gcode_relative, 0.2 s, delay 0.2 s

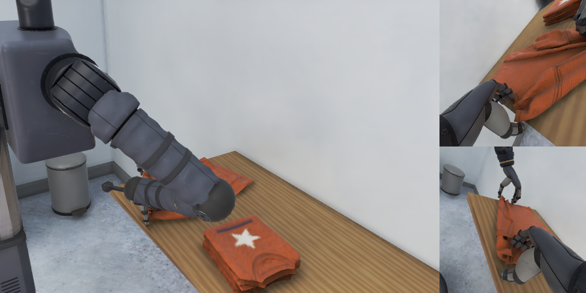R 314 -13 25, 13 12 -98, 75 64 18, 57, tips 15 10 125, 21 83 126, 4 82 126, -13 82 121, -28 84 110. L 446 233 26, 15 -10 -98, -81 56 -18, 57, tips 15 -11 124, 21 -83 125, 4 -82 126, -13 -82 122, -28 -84 109. Base. Camera -174 -947 769, 57 70 -43, 79 -60 6

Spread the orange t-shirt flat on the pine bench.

T1 G91 G1 X0.1 Y-0.1 Z11.9 A-0.5 B0.1 C-0.5 S57.0
T2 G91 G1 X0.0 Y0.3 Z11.8 A0.6 B0.4 C0.0 S56.4
